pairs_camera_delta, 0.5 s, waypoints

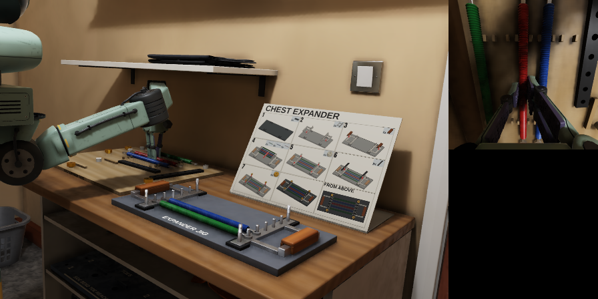R -261 21 1543, -5 98 18, -69 10 -72, 15. Base. Camera 354, 5 -98 -19

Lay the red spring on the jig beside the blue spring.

position x=+1 y=-19 z=-9 rotation rx=+0.1 ry=+0.2 rz=+0.0 grip=-8
